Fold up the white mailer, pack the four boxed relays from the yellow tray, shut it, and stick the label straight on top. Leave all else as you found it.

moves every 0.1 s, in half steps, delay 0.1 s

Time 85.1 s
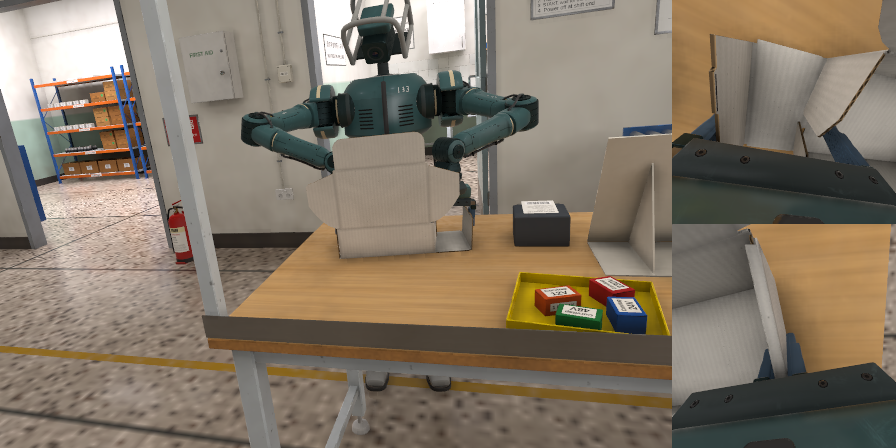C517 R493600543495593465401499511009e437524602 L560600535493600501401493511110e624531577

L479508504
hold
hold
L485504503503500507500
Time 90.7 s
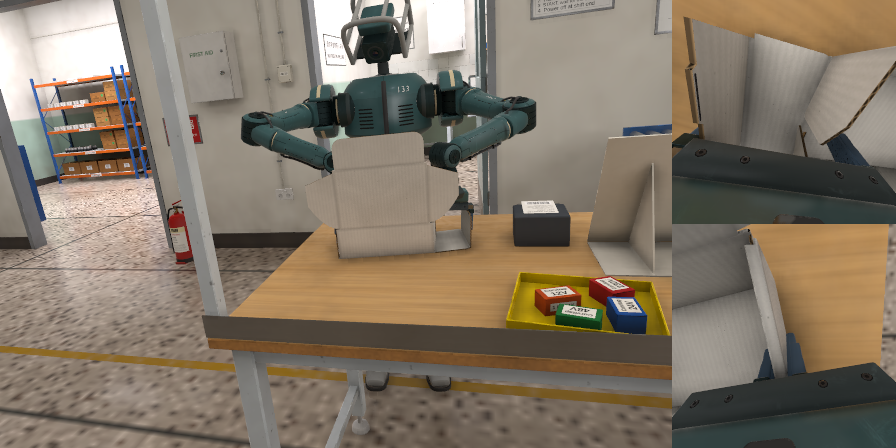C517 R492600542495593464401498511009e437524602 L559601535494600500401494509110e623532576

L483512503497502475493
L485498503495502464500
L489492504494500458488
L487488504494500456500
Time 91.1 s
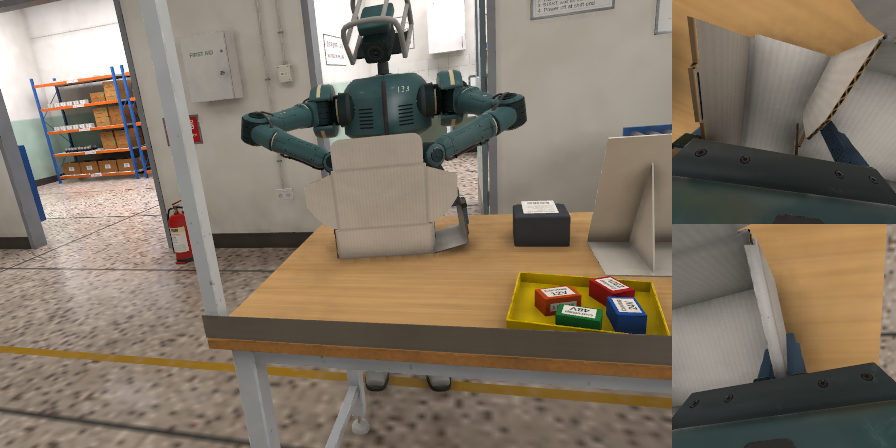C517 R492600543494594465401498512009e437524602 L558599535515599498402515510106e615529574

L479484504494502466503
L468478506495502503500
L460470506497504538505
L456460506495504558500
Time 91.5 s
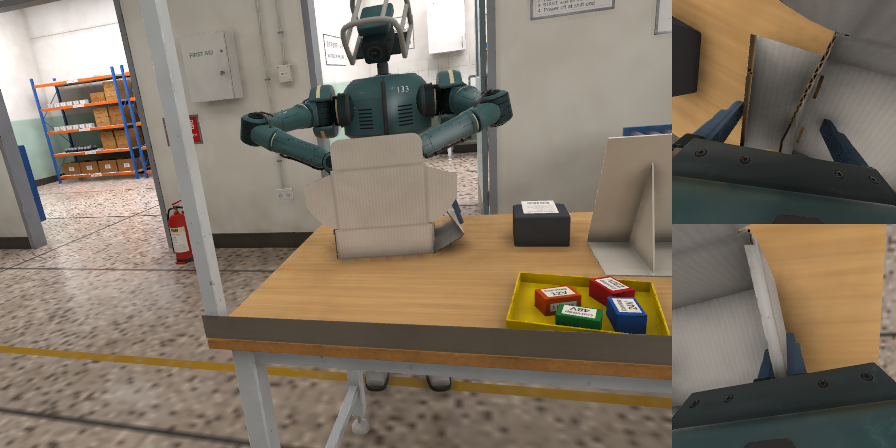C517 R491600543494594465401498511009e437524602 L556595535531595495405531509108e604525572

L456460506492502564500
L455462503489500567500
L456466504486500569500
L455472503483498568500
